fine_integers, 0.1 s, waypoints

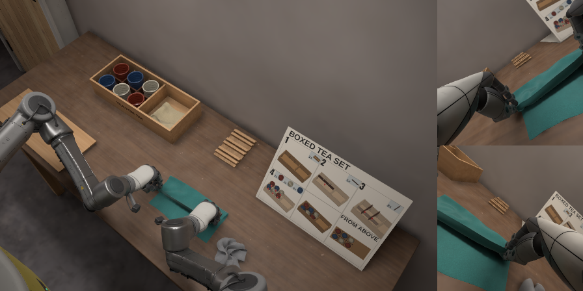R 611 -147 44, 22 -4 -97, 97 8 22, 0, tips 17 44 136, 26 55 136, 6 54 136, -11 51 131. L 580 78 46, 21 1 -98, -97 -7 -21, 0, tips 18 -48 133, 27 -59 136, 6 -51 134, -11 -51 132. Base. Camera 230 -558 1300, 41 38 -83, 66 -75 -2
61090,-14652,4417,20048,21617,1839,0,1735,4413,13552,2551,5467,13589,609,5441,13638,-1118,5117,13140,57992,7757,4634,-21810,20261,-2212,0,1819,-4777,13293,2678,-5895,13641,569,-5147,13402,-1100,-5140,13165,0,0,0

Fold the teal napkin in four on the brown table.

60042,-14906,3843,19776,21614,2157,10,1916,6307,12876,2249,4377,13192,579,4788,13309,-1120,5186,13146,56688,7496,4078,-21717,20375,-2104,0,1902,-5784,12915,2289,-4749,13255,613,-5039,13346,-1103,-5295,13163,-16,25,1
